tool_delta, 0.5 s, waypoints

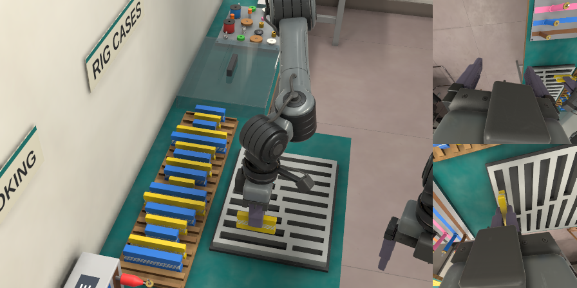R 88 859 779, -1 100 0, 23 0 97, 11. L 320 725 546, 0 100 0, -88 0 48, 94. Base. Camera 953, 1 65 76, 100 -1 0

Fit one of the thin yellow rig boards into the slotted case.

R410560508500500499489 L500500500 B500500500
